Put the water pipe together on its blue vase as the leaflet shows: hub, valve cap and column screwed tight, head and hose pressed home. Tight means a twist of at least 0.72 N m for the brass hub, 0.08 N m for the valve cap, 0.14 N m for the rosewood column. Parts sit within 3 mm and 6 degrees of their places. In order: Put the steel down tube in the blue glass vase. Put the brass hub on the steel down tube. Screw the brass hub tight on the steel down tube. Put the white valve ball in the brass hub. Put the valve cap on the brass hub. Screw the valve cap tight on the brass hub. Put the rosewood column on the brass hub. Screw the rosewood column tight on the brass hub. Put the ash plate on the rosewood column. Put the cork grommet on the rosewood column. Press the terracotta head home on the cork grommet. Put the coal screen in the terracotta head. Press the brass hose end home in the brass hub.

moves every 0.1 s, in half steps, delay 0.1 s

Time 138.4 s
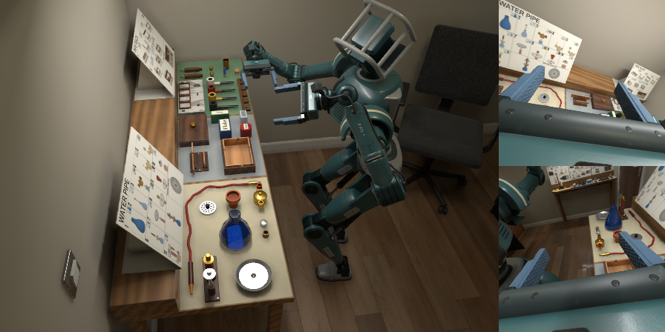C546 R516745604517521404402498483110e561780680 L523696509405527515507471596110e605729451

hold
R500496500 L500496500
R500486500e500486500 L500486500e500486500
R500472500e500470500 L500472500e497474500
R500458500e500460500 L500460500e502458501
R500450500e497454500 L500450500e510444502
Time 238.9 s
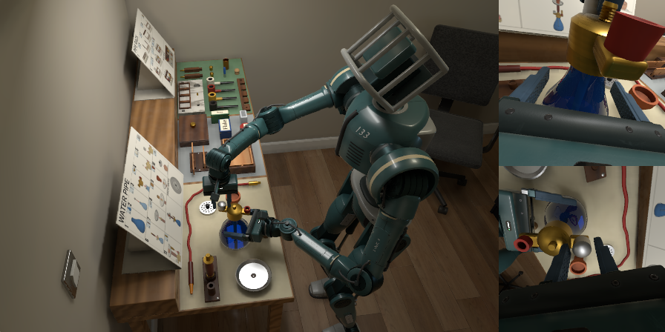C546 R480778476501600501401501489038e521734537 L485800474407520530530500595096e588776405

R507460507497470508540 L553490482
R512466512496446514540 L560488477505498497500
R520478515495424519540 L559486471509496493460
R526488514494412523533 L552486454527492482460
R531490511498408526500e499502567 L545488436545486469460
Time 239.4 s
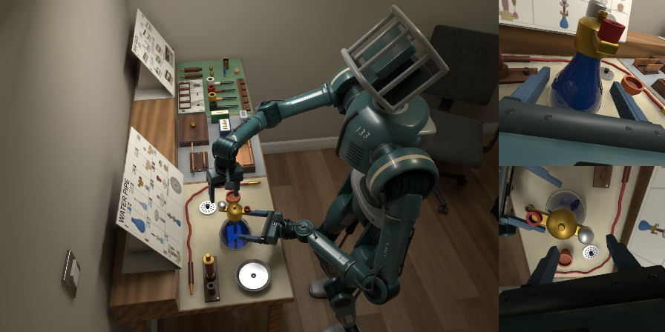C546 R482770477494600497409493460074e520733545 L498797470407521529529497596095e598774397

R533492507501406531500 L532488424562478457460
R534492503505406533500 L520488422571472450500
R536494500508408536500 L509488429575466449500
R537496498512410538500 L500486437573460449500
R537498494516412541500e502484537 L490484446569456448500
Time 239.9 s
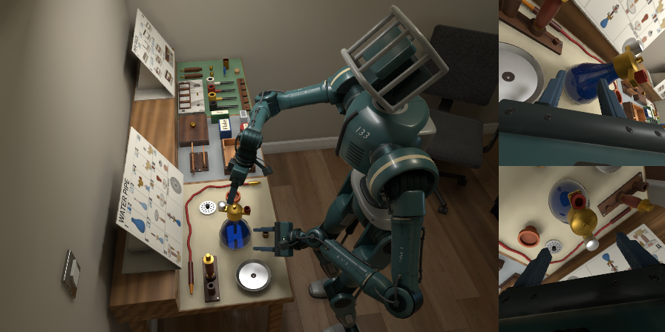C546 R492767479473594481486477404102e521733561 L507793450413541527496439579045e607762381

R538500492519414544500e499478530 L483484455567454450500
R538502492523416546500 L476486462565448450500
R536504490527418547500 L471486467562444451500
R534504489529420549500 L466482474560440453500
R534508489530422551500 L463484480558438453500
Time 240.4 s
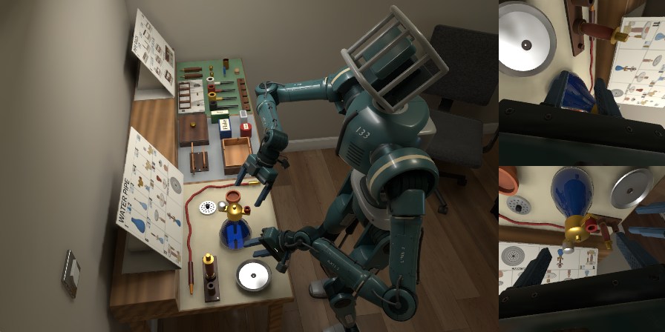C546 R503767477456584469565506424102e521729569 L502789438426563522438423514041e601758378

R532510489534426554500e494472501 L458484485554434454500
R528514488538428557500e491468493 L453484488550430455500
R524518490539430559500e492472489 L451484492545426457500
R521520493541434561500e493476483 L452484494541424458500
R517522495545438564500e490474474 L452484496537422459500
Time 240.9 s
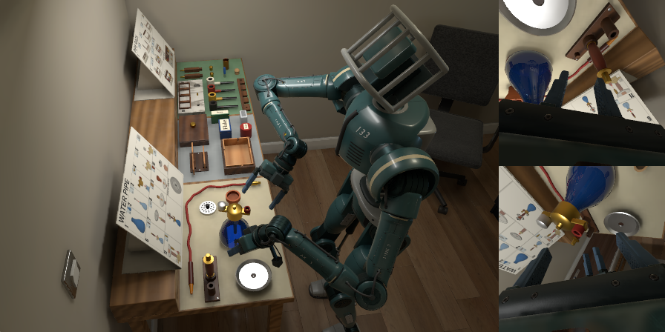C546 R511770475442570457579560492102e519722569 L490784434444581517430465438041e583766392

R513526496546442564500 L452486496533418461500
R506530499548446564500 L456490499530416462500
R500534502550450567500 L458490499526414464500
R493538507552454569500 L462492500520412465500
R486542510554456569500e502526486 L464492500515410468500
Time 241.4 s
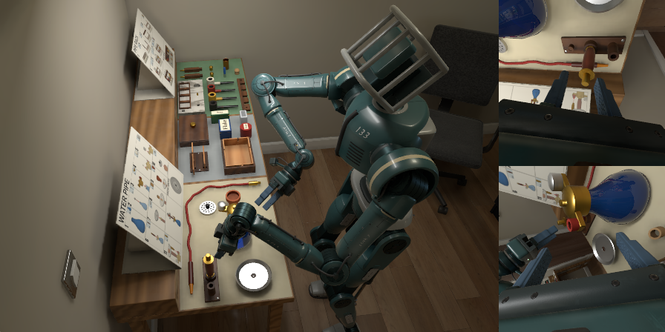C546 R513777474432553449527582550102e517716560 L479781433464593511484506402041e560763410

R477546515555462572500e513568522 L470494499513408470500
R470550522557466572500e520578540 L476496496509408471500
R466552525557470572500e524570542 L483498495504410472500
R461552526552474567500e528564541 L489500492500416476500
R470542524540482551500e523548532 L495502493499438482500
